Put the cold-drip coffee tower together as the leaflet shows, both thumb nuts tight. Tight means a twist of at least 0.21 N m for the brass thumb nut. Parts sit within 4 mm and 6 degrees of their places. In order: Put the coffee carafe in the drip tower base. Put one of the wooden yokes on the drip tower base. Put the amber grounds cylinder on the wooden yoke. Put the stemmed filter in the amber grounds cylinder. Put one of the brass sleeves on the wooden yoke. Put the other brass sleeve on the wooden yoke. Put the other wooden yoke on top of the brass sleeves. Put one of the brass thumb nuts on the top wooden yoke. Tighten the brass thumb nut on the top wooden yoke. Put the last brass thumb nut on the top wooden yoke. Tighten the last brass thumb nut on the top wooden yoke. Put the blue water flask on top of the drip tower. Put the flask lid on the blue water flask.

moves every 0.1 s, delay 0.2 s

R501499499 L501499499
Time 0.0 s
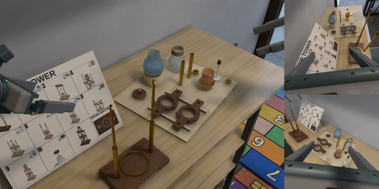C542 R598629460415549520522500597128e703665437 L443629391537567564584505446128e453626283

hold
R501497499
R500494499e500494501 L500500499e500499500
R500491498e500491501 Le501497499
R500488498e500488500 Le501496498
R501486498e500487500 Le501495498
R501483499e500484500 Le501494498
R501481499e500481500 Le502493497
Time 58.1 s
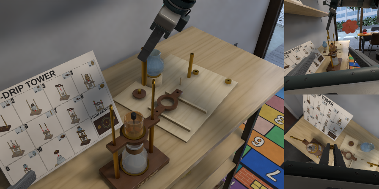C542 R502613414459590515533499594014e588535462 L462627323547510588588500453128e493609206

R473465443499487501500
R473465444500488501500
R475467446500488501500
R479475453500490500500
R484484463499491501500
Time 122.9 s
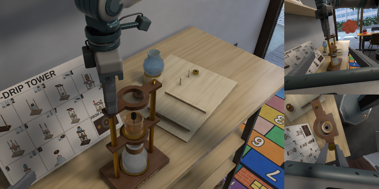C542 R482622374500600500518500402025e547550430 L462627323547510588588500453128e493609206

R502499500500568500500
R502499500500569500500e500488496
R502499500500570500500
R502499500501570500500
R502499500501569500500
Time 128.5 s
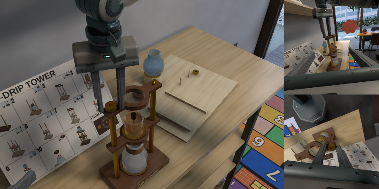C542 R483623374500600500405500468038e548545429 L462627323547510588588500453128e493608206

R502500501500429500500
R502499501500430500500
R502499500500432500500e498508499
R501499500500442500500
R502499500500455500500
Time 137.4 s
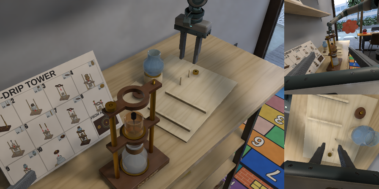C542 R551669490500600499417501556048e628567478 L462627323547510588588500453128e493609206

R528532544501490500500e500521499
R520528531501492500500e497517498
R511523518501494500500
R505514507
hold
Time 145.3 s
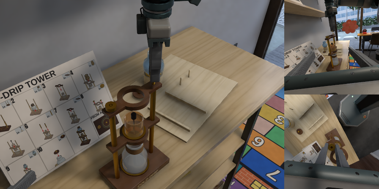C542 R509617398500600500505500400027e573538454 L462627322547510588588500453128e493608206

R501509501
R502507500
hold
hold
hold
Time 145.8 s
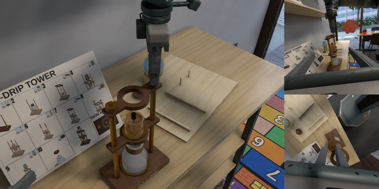C542 R509621398500600500505500400027e573539454 L462627323547510588588500453128e493608206

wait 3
R502499501
hold
hold
R502501500
R502502500500504500500
R502502500500523500500
R502501501500544500500e498494496
R502501501500561500500
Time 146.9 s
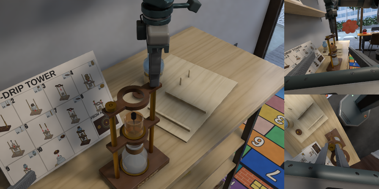C542 R509622398500600500502500400027e573540454 L462627323547510588588500453128e493608206

R502501501500569500500e498488494
R502501501500572500500
R502501501500573500500e498486493
R502501501500573500500
R502501501500573500500e498485492
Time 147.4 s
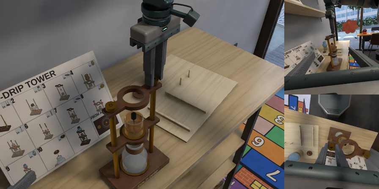C542 R509622398500600500425500434027e573535452 L462627322547510588588500453128e493609206

R502501501500573500500
R502501501500573500500e498484491
R502501501500573500500
R502500500500572500500e498482489
R502500500500572500500
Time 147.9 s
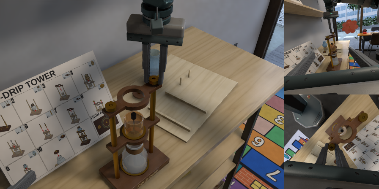C542 R509622398500600500402500520025e573529450 L462627323547510588588500453128e493609206

R502500500500573500500e497480486
R502500500500573500500
R502500500500573500500
R502500501500573500500e496479482
R502500501500573500500
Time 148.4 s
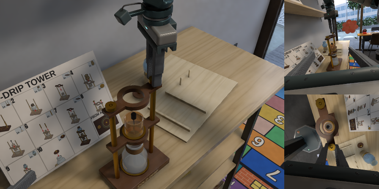C542 R509622398500600500466500594025e573521445 L462627323547510588588500453128e493609206

R502500501500573500500
R502500501500573500500
R502500501500572500500e494476474
R502500501500572500500
R502500501500573499500
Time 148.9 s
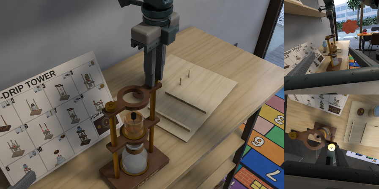C542 R509622398500600500571501571025e572511438 L462627322547510588588500453128e493609206

R502500501500573499500
R502500501501573499500
R502500501501569499500
R502500501501553499500
R502500501501533499513
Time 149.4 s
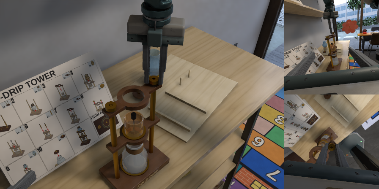C542 R509622398499600499599500486025e570501426 L462627322547510588588500453128e493609206

R502500501501516499500
hold
R502499500500502500500
R502499500
hold
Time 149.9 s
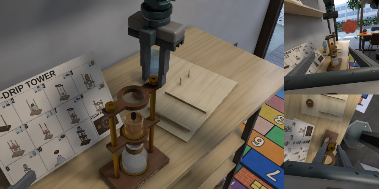C542 R509622399500600500581500441038e569497419 L462627323547510588588500453128e493609206

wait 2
R501499500500492500500
R501498500500482500500
R502498499500464500500e503521531
R502498500500448500500e506535548
R502499501500437501500
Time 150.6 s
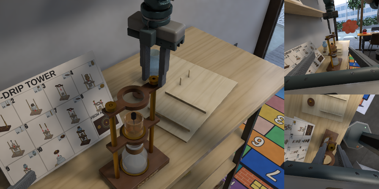C542 R509622398500600500585500447038e569497420 L462627322547510588588500453128e493608206

R501499502500432501500
R501499501500430501500
R501499500500430500500
R501499499500430500500
R501499500500430500500
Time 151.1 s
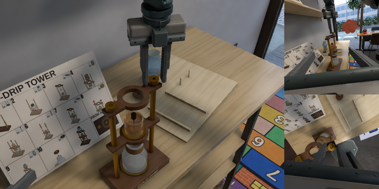C542 R510622398500600500598500518038e572509436 L462627323547511588588500453128e493609206

R501500501499429500500
R502500501499429500500e500524516
R502499500499429500500
R502499500500429501500
R502499500500430500500
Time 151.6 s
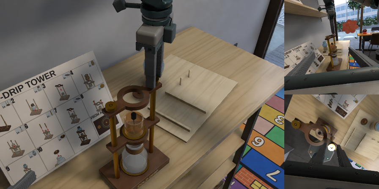C542 R509622398500600500529500596038e572520445 L462627323547510588588500453128e493609206

R501500500500430500500e498520509
R501500500500429500500
R501499500500429500500
R502499500500429500500e499518507
R502499500500429500500
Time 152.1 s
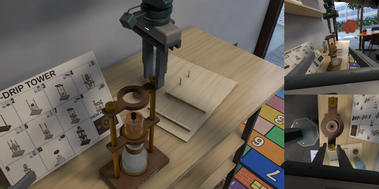C542 R509622398500600500443500582038e572528449 L462627323547510588588500453128e493609206

R502499500499429500500
R502500500500429500500e498516505
R501500501500430500500
R502499500500429500500
R502499500500429500500e499514504
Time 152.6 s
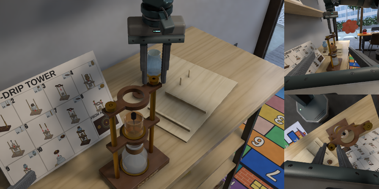C542 R509622398500600500401500486038e573535452 L462627323547510588588500453128e493609206

R502499500500431500500
R502500500500442500500
R501499500500455500500
R501499501500471500500
R501499500500483500500
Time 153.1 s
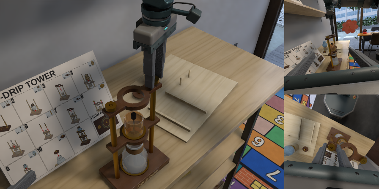C542 R509622398500600500455500411038e573541454 L462627323547510588588500453128e493609206

R502499500
R502499500
hold
R502499500500499500462
hold
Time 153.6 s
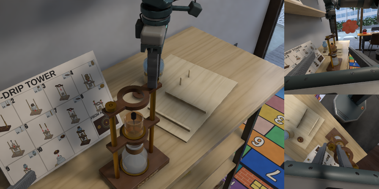C542 R509622398500600500481500402038e572542454 L462627323547510588588500453128e493609206

hold
hold
hold
hold
R502499500500522500500e499495498
R502499500500544500500
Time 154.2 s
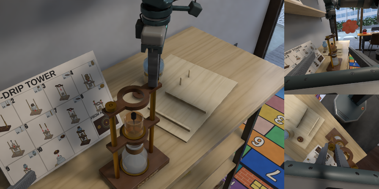C542 R509622398500600500482500402027e572542454 L462627323547510588588500453128e493609206

R502499500500561500500e499489496
R502499500500567500500
R502499500500568500500e499485494
R502500500500569500500
R502500500500569500500
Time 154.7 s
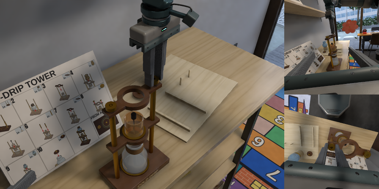C542 R509622398500600500425500434027e573539454 L462627323547510588588500453128e493609206

R502500500500570500500
R502500500500570500500e498486493
R502500500500570500500
R502500500500569500500
R502500500500569500500e498485491
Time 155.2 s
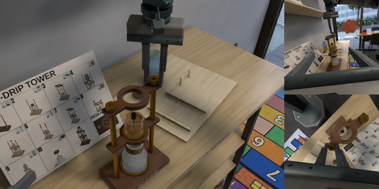C542 R509622398500600500401500516027e573533452 L462627323547510588588500453128e493609206

R502500500500569500500
R502500500500570500500
R502500500500570500500e497482488
R502500500500570500500
R502500500500569499500
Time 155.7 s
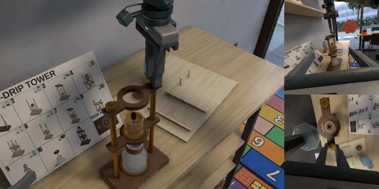C542 R509622398500600500458500591027e573526448 L462627323547510588588500453128e493609206

R502500500500569499500
R501500500500569500500e496480483
R501500500500570500500
R501500500500570500500
R502500500500570500500
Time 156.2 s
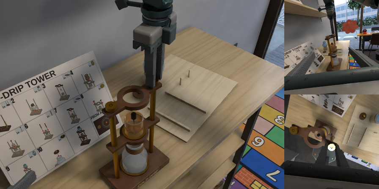C542 R509622398500600500560500580027e572518443 L462627323547510588588500453128e493609206

R502500500500569500500e495477476
R502500500501569500500
R502500500500569499500
R502500500500566499500
R502500500500551500500
